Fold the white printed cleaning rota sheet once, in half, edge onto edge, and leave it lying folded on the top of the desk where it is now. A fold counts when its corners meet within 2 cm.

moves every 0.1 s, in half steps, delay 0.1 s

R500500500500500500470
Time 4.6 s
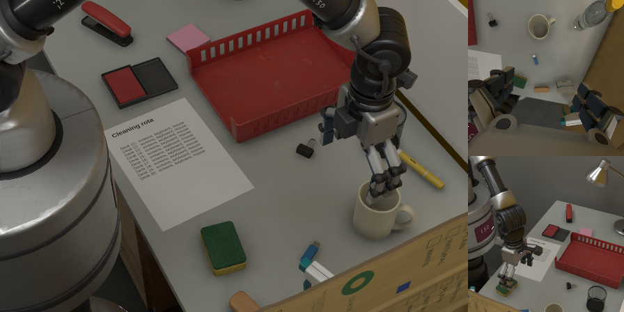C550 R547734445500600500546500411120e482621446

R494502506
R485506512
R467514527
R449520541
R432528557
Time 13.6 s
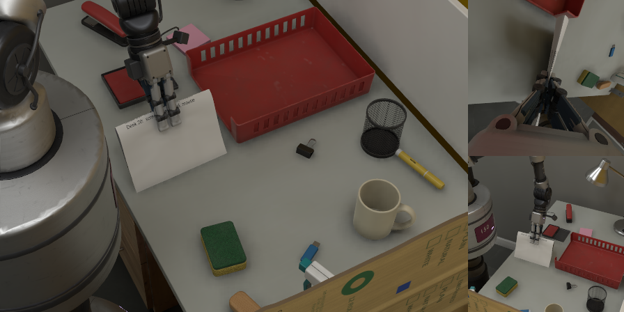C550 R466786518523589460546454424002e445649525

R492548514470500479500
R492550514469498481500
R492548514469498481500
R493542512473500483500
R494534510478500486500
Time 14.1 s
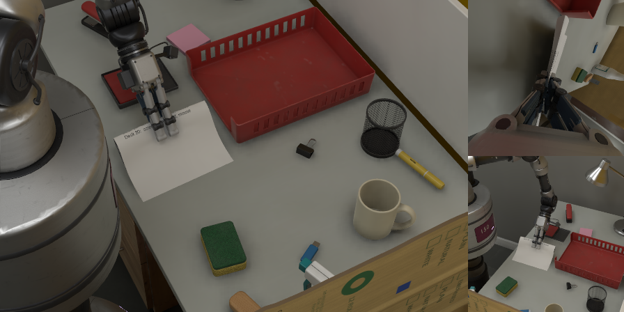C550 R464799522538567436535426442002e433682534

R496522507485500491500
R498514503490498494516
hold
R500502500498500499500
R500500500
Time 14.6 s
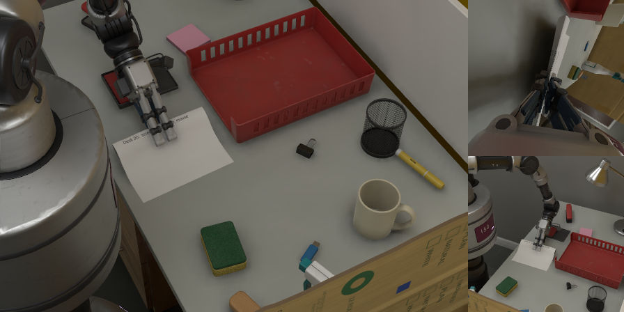C550 R463804523542558430530418451006e430692534

hold
hold
R499500502500500500504
R494498510
R486496522502500501519
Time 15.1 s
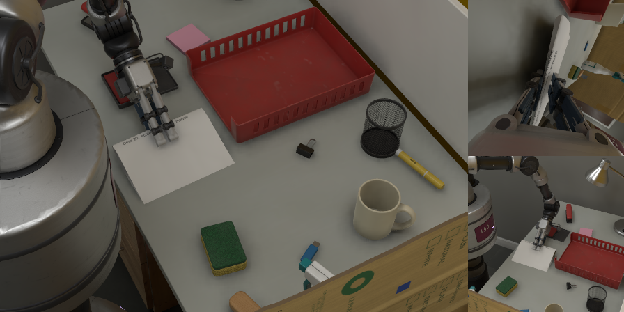C550 R463804524542557429529418451022e430693534

R474490543509500505500
R465484556514500508515
R464480555521500511500
R467476538527500514500
R474464512527500517500
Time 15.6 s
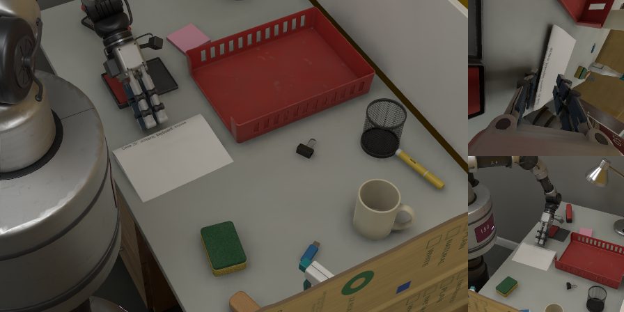C550 R456800535538568437534426442040e426687535

R480454490524500515500
R488458481515500509500
R494470482
R499484490
hold
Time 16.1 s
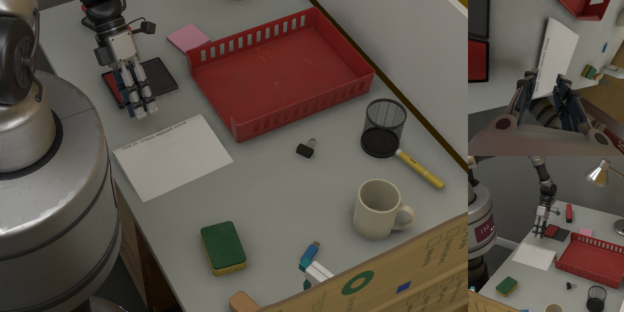C550 R452791532532579448541439432040e427664534

hold
hold
R495500485501500503500
R490500470502500504500
R485500451505502503500
R483502440509502505500
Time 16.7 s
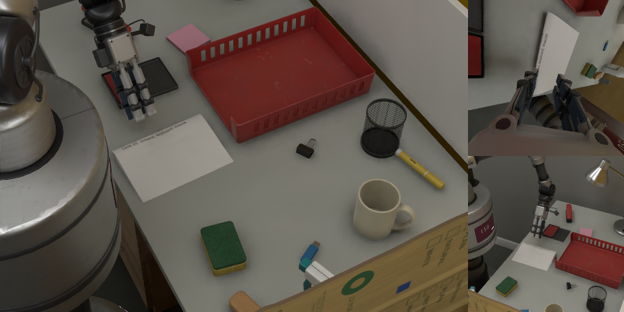C550 R451791529531580448541439432040e427663534

R482512437512500507500
R483524443515500509500
R486540461512500507500
R493552481
R499548494
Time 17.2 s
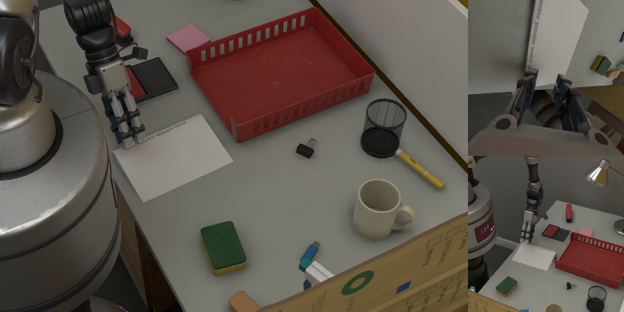C550 R447797515526587457544450426040e429662533

R501534498
R500518500
R500510500
R501496503
R507482504
